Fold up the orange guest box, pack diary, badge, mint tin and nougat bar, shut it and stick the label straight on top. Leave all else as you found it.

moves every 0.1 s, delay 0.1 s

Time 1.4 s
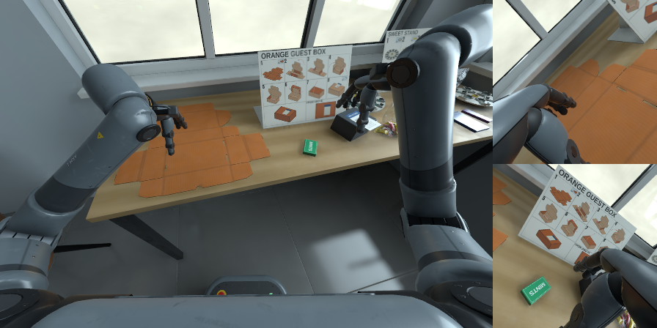C550 R573567345499600499499501600096t517487622i529606624m506607625r482607621e600590274 L446583342500600500501500400096t517513622i529394623m506393625r482393621e390586266 E499550

hold
R500498500 L500498500
R500494500e500494500 L500494500e500494500
R500488500e500488499 L500488500e500487499
R500482499e500482499 L500482500e500482499
R500478499e500479500 L500478499e500479501
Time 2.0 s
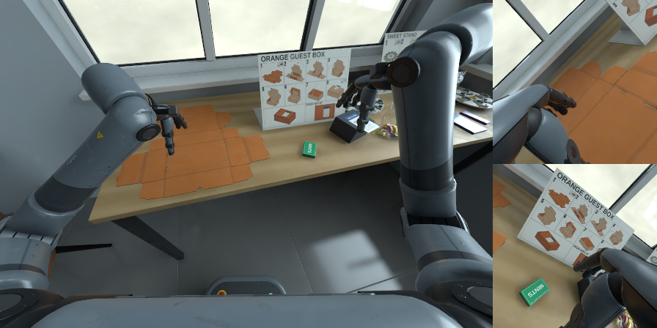C550 R573566345499600499499501600096t517487622i529606624m506607625r482607621e600592275 L446583342500600500501500400096t517513622i529394623m506393625r482393621e390587267 E499550

R500473500e500476503 L500473500e500477503
R500475500e500476503 L500474500e500477503
R500478500e500479501 L500478500e500479501
R500480500e500480500 L500480500e500480500
R500481500e500481499 L500482500e500481499
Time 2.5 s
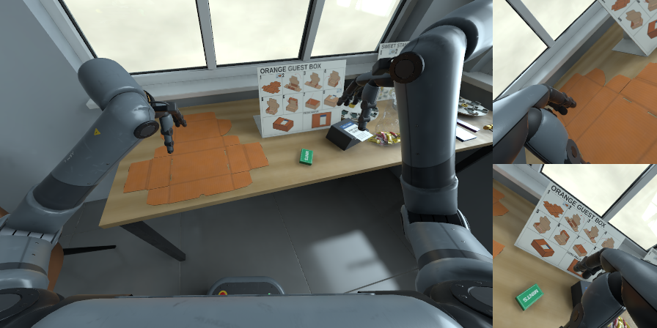C550 R573565345499600499499501600096t517487622i529606624m506607625r482607621e600590276 L446581342500600500501500400096t517513622i529394623m506393625r482393621e390586268 E499550

R500480500e500480499 L500481500e500480499
R500479500e500479500 L500479499e500479499
R500479500e500479500 L500479499e500479500
R500480500e500480500 L500480500e500480500
R500480500e500480500 L500480500e500480500
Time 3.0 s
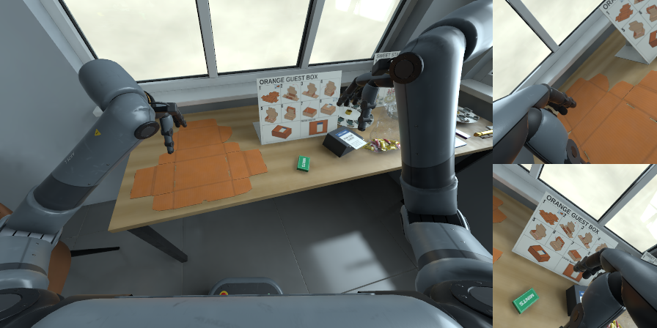C550 R573565345499600499499501600096t517487622i529606624m506607625r482607621e600589276 L446582342500600500501500400096t517513622i529394623m506393625r482393621e390585267 E499550

R500480500e500480500 L500480500e500480500
R500480499e500480500 L500480500e500480500
R500480499e500480499 L500480500e500480500
R500480500e500480500 L500480500e500480499
R500480500e500480500 L500480500e500480499
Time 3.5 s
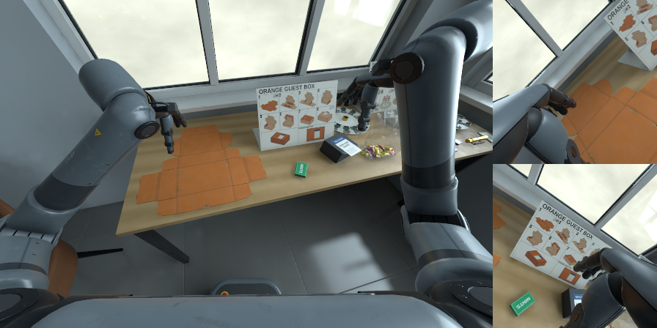C550 R573565345499600499499501600096t517487622i529606624m506607625r482607621e600589276 L446582342500600500501500400096t517513622i529394623m506393625r482393621e390585267 E499550

R500483500e500482498 L499483500e499481498
R500489500e500486496 L500489500e499485496
R500495500 L500495500
hold
L500499500
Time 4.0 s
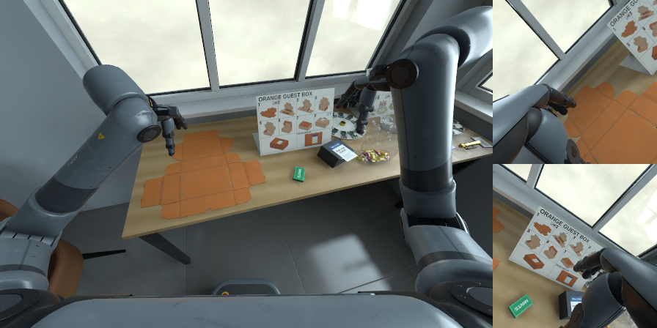C550 R573567345499600499499501600096t517487622i529606623m506607625r482607621e600591275 L446583342500600500501500400096t517513622i529394623m506393625r482393621e390586266 E499550

hold
hold
Lt509505499i501494498m500493499r499494498
Lt516514494i501492497m500484495r498484493
Lt516518491m500484495
L500500500t516515491i501493497m500484494r498485492
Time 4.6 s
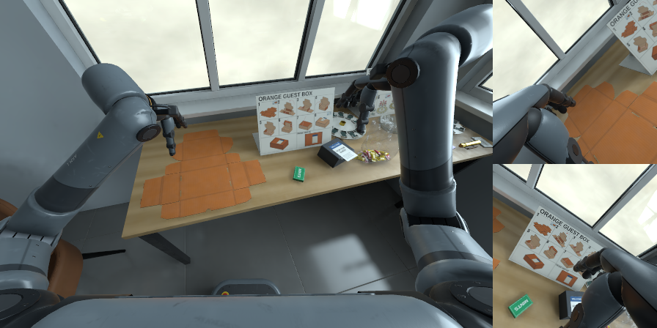C550 R573567345499600499499501600096t517487622i529606623m506607625r482607621e600590275 L446583342500600500501500400096t528521619i530389621m506383622r481383617e390586267 E499550

Lt517508492i501494496m500484492r499486491
Lt517505493i501494496m500485491r499486490
Lt517503493i501494496m500487492r499487489
Lt517500493m500491494r499489490
Lt517499493i501493496m500494496r499492492
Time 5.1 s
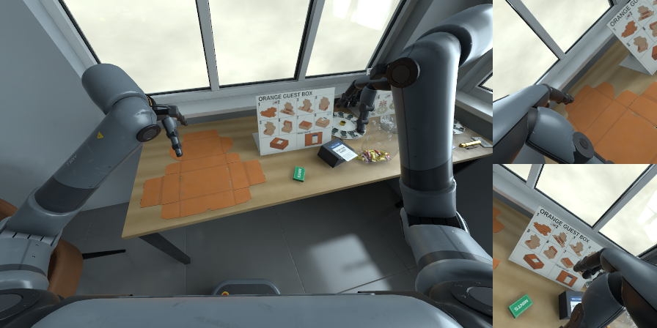C550 R573567345499600499499501600096t517487622i529606623m506607625r482607621e600590275 L446583342500600500501500400096t556532607i530383618m506359610r479360601e390586266 E499550

Lt516498493m500495497
Lt516497493i501494496m500496498
Lt516497492i501494496m500496498
Rt513493497i501509496m500510498r499509497 Lt515497491i501494496m500496497
Rt516484493i501507497m500516495r498516493 Lt514498488m500495496
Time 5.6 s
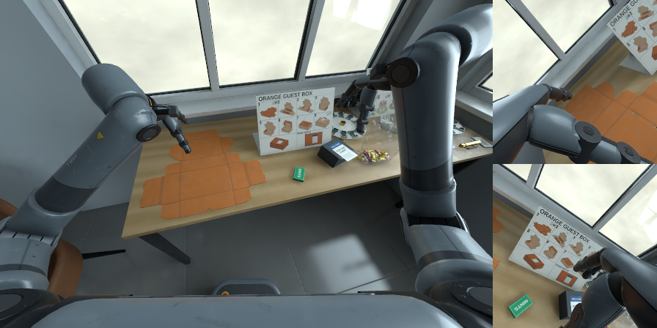C550 R573567345499600499499501600096t517487622i529606623m506607625r482607621e600590275 L446583342500600500501500400096t580525599i531376614m506352606r478356597e390586266 E499550

Rt516482491i501507497m500516495r498516493 Lt513501486i501494495m500495496
Rt516487491i501507497m500516493r498515492 Lt512499486i501494495m500497497
Rt517493493i501507497m500515492r499514490 Lt512496488
Rt517494492i501506496m500515491r499514490 Lt512495487i501494495m500499498
Rt517498493i501506496m500512493r499513489 Lt511494487i501495495m500495494
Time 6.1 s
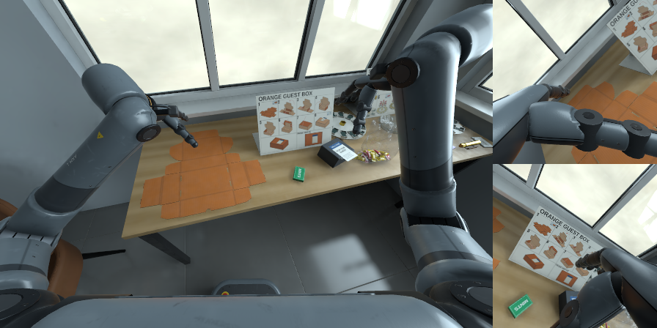C550 R573567345499600499499501600096t545471612i530617618m506632615r480631609e600590275 L446583342500600500501500400096t600522579i532368608m506349604r478356597e390586266 E499550

Rt517498492i501508495m500508495r499510490 Lt510494487i501495495
Rt517501493i501510493m500506497r499506493 Lt509494486i501495495m500496495
Rt516502493i501509493m500505497 Lt509493486m500500499
Rt516503492i501508493m500505497 Lt508493485i501495494m500501501
Rt515503491i501510492m500505496 Lt507494484i501495494m500502502
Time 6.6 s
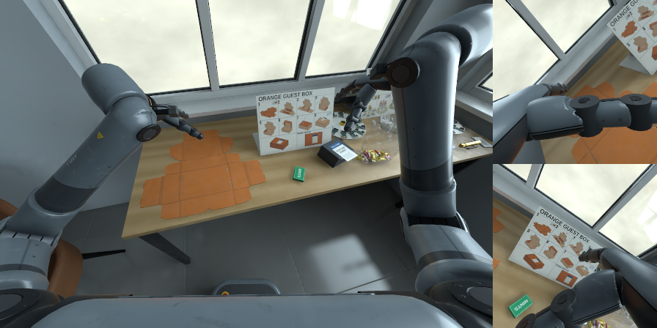C550 R573567345499600499499501600096t570470601i532629610m506645608r478644597e600590275 L446583342500600500501500400096t616510559i533362603m506345599r478356597e390586266 E499550

Rt515503490i501510490m500505496 Lt505496483i501495494m500502502
R500501499500499500500t514504490i501509491m500505496 L499498499t504496482
R501505494502495501500t514504489m500504497e508504487 L496489496501504499500t503498483i501495494
R503511488504489502500t513504488i501505494e515508472 L492480492503508499500i501495494
R505518480506482503500t512505487i501505494e517514457 L487475486505513498500
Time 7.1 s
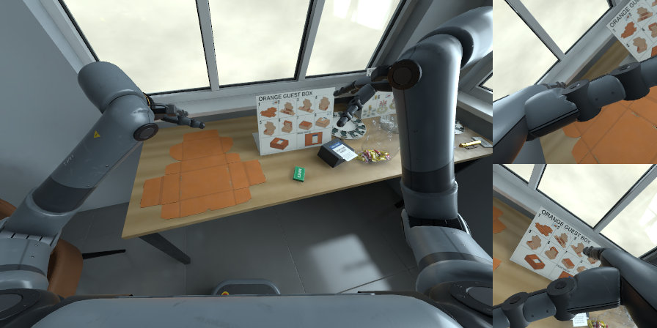C550 R574569343498600502491498600096t595478585i533640600m506654601r478644597e603592268 L444579340501600502495502400096t625495536i533358597m506347601r478356597e389585264 E499550

R506524475508477504500t511504486i501505494m500500499e516518446 L482474481506518497500
R505526473508476504500t511505486m500501498e509520444 L480484479507521496500i500500499
R505526474508476504500t510506486i500501498m500502497 L478495479507521496500t499506496
R506527475508475505500t509506486m500504495 L476500479507522496500i500502501
R507527475508475505500t508506485i500498502 L476501479507522496500i500501502e511525474
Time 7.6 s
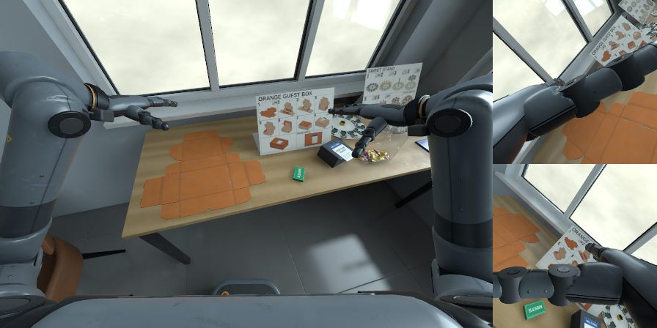C550 R576582331488598513453482587096t611485565i534645594m506652603r478644597e604604242 L434572331510599513462515409096t625496534i533356595m506347601r478356597e388594249 E499550

R507527475508475504500t507507485 L477503480507521496500e513522480
R507527476508476504500t506507485m500501499 L479506480506521497500e513519483
R506522480506480504500t505508485 L481515482505519497500
R504515487503486502500t505508485 L483525485504516497500i500499499
R501508493501493501500t503507487 L486538488503513498500i500499498
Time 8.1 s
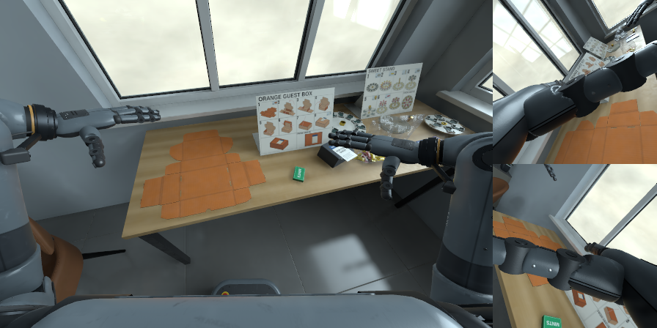C550 R579595318473594520424466555096t622497540i533643596m506655599r478644597e596611230 L422578320523595520431531435096t624498532i533357596m506347601r478356597e395605238 E499550

R500503498 L489545491503511498500
L492540493502508499500i500499498
L495530495501505500500i500497496
L498516497
L500505499
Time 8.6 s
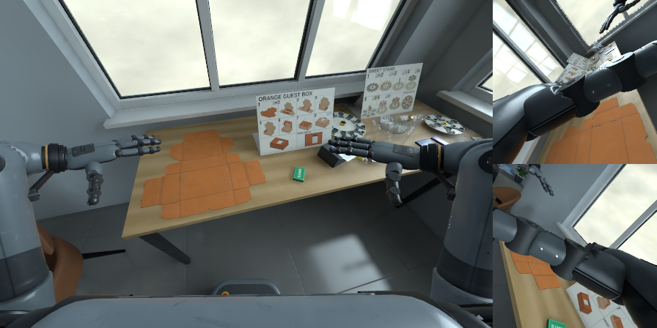C550 R579595317472594520423466554096t623501532i533643596m506655599r478644597e596612229 L419595317528594520423534446096t624498532i533357596m506347601r478356597e402611227 E499550

L500500500499500500500
hold
hold
B500500495
L500500500 B500500487
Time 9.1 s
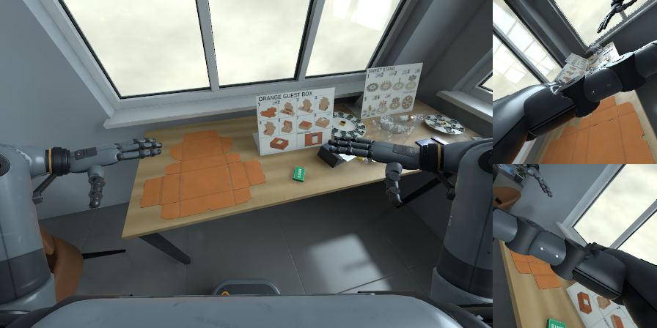C550 R579595317472594520423466554096t623501532i533643596m506655599r478644597e596612229 L419596317528594520423534445096t624498532i533356595m506347601r478356597e402611227 E499550

B500500476
B500500466
L501500501 B500500457
R502500499 B500500450
L501500500 B500500443
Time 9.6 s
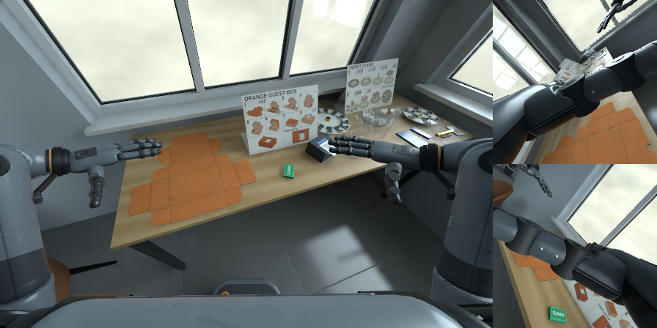C550 R579595317472594520423466554096t623501532i533643596m506655599r478644597e596612229 L419596317528594520423534445096t624498532i533356595m506347601r478356597e402611228 E499550

B500500437
L501499500 B500500432
B500500426
B500500423
B500500420
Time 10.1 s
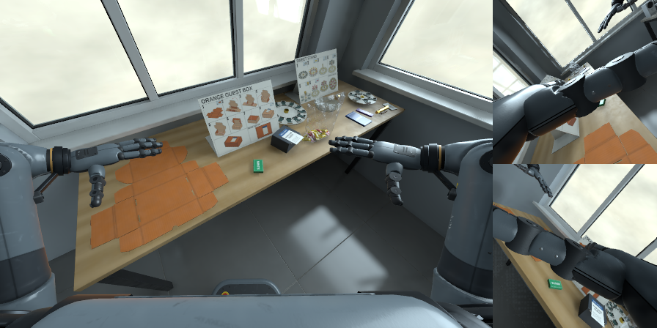C550 R579595317472594520423466554096t623501532i533643596m506655599r478644597e597612226 L419596317528594519423534445096t624498532i534356595m506347601r478356597e403611231 E499550

Li500499499 B500500419
L500500500 B500500418
B500500419
B500500421
B500500426
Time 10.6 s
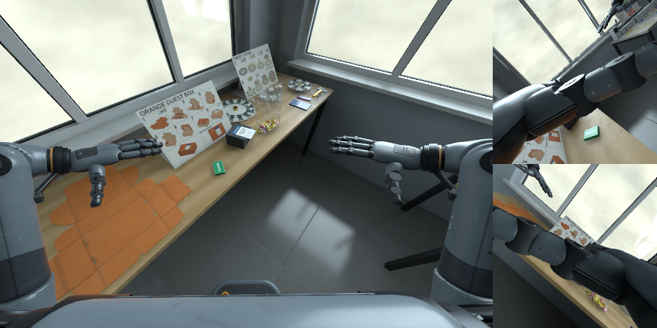C550 R579595317472594520423466554096t623501532i533643596m506655599r478644597e596612229 L419596317528594519423534445096t624498532i534355594m506347601r478356597e402611228 E499550

Li500501500 B500500430
B500500435
Li500502502 B500500441
B500500449
L499500499 B500500457
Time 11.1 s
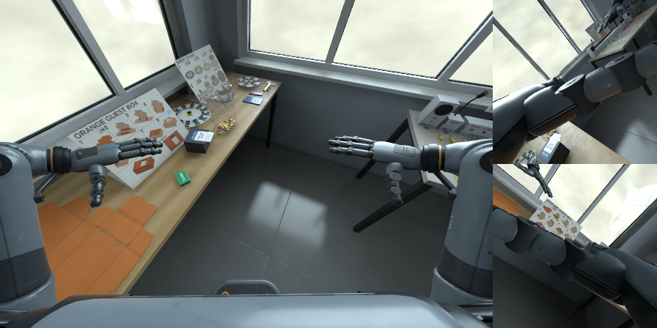C550 R579595317472594520423466554096t623501532i533643596m506655599r478644597e596612227 L419596317528594519423534445096t624498532i533356595m506347601r478356597e402611229 E499550

R499500500 B500500465
B500500474
B500500484
R499500501 L499500499
hold
